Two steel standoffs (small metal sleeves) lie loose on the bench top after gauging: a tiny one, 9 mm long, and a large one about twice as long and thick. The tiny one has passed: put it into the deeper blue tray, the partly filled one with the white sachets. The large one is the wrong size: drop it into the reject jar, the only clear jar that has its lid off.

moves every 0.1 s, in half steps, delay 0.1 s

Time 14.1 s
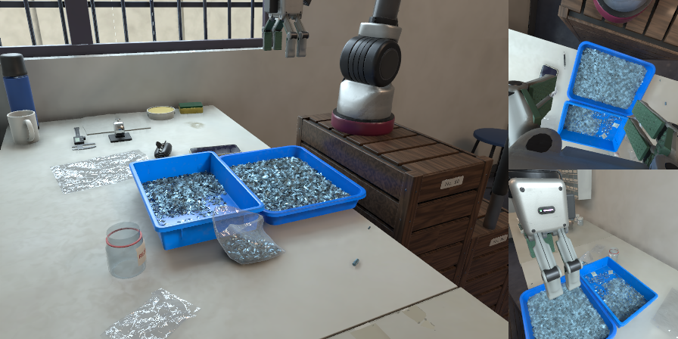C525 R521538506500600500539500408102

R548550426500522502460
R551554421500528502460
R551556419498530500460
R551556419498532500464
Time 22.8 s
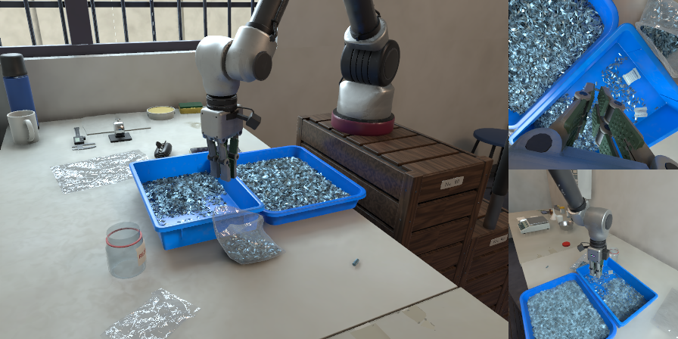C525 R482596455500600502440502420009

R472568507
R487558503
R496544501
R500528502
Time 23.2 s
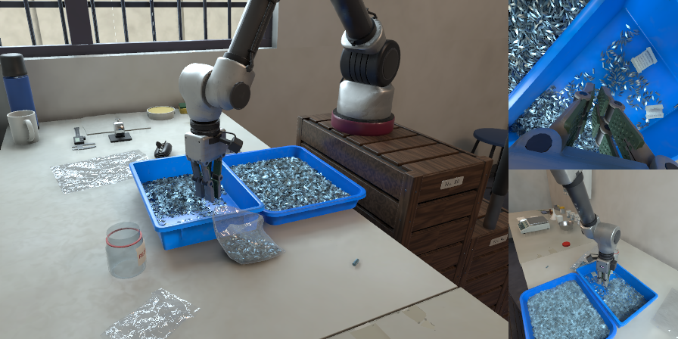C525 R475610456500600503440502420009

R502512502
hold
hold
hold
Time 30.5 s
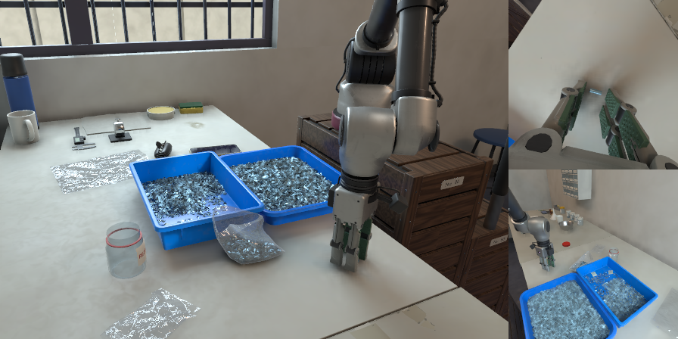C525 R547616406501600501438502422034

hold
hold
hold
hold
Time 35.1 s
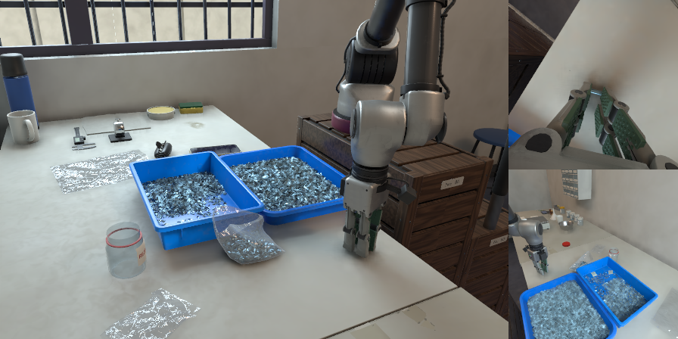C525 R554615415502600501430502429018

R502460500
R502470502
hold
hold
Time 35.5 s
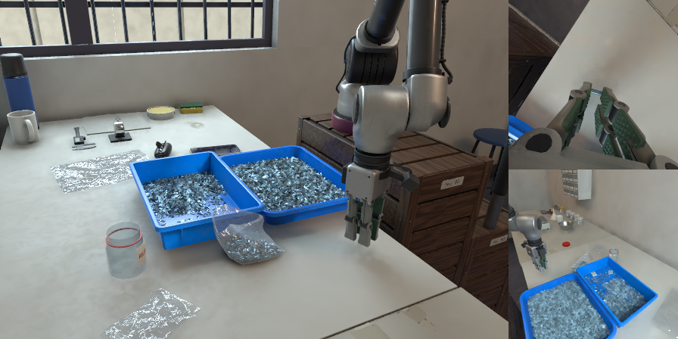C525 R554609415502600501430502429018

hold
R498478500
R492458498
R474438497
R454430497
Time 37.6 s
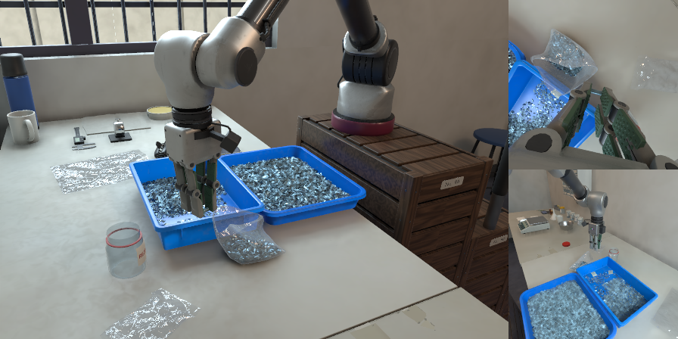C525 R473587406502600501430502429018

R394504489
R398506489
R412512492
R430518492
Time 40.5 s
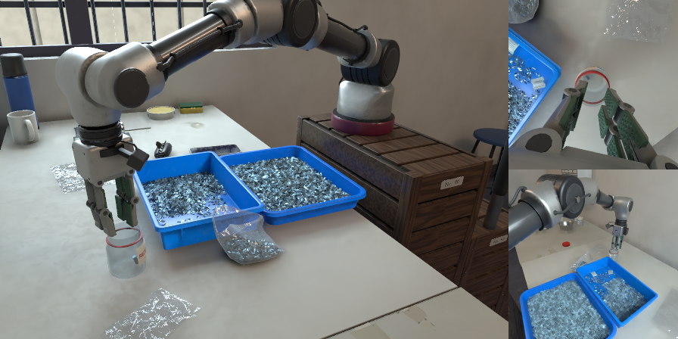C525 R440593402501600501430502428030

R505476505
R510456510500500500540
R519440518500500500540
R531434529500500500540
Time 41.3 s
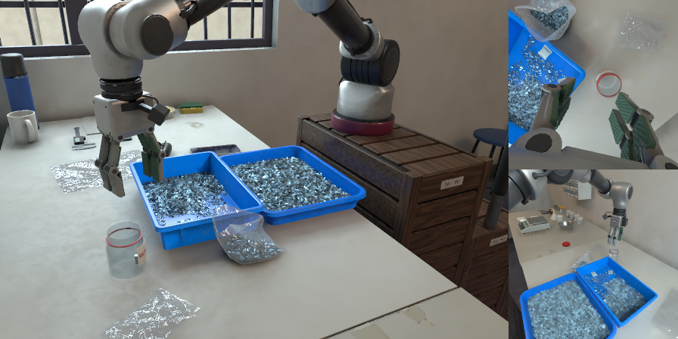C525 R449576411501600501430501428070

R522476521500500498540
R515482515502500498540
R507490507502500500540
R504494503500500500538
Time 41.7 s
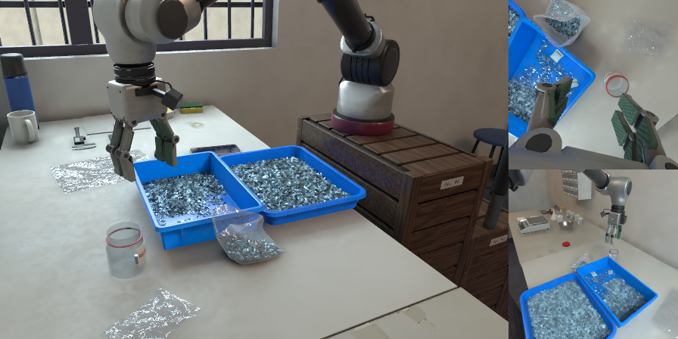C525 R453572414501600501430502428083

hold
hold
hold
hold
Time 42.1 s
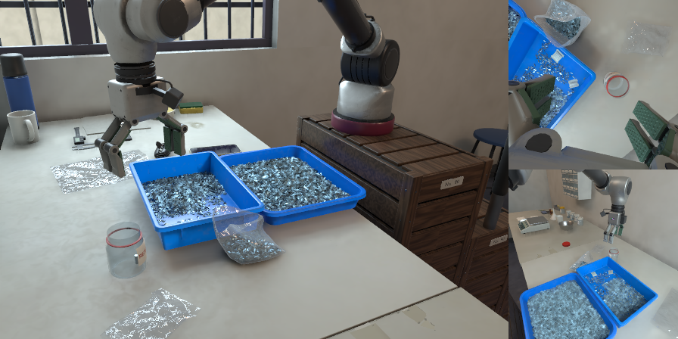C525 R453572414501600501430502428112

hold
hold
hold
hold
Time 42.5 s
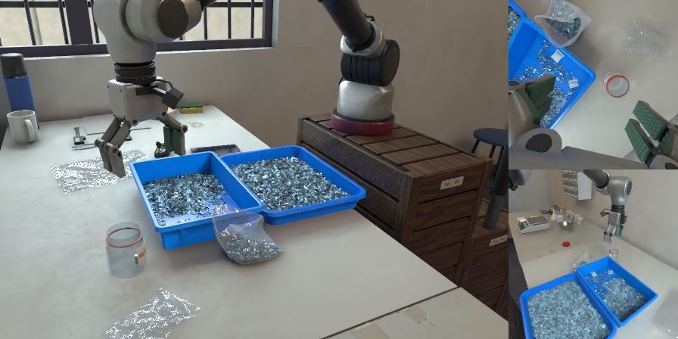C525 R453572414501600501430502428112

hold
hold
hold
hold
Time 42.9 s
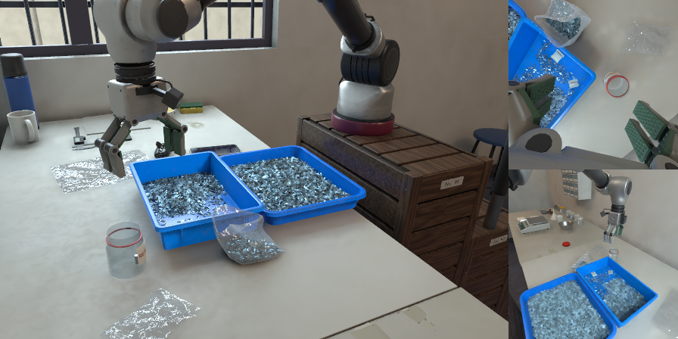C525 R453572414501600501430502428112

done
